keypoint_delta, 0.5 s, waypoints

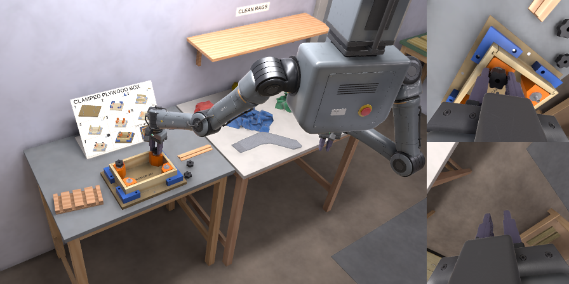R 613 1192 1431, 0 100 0, 100 0 -2, 22. L -164 1311 1477, 0 100 0, 85 0 -53, 33. Base. Camera 1420, 5 64 76, 100 -8 0

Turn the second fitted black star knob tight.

R500500500 L500500499453500509548500494 B500500500
